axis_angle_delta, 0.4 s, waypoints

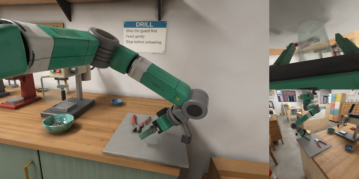R 447 -239 915, 36 61 -71, -87 50 0, 110. Camera -121 -289 1239, 94 21 -26, 22 -97 3

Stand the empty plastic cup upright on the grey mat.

position: -1.8 -3.3 6.9; rotation: -0.36 0.74 0.57 0.1
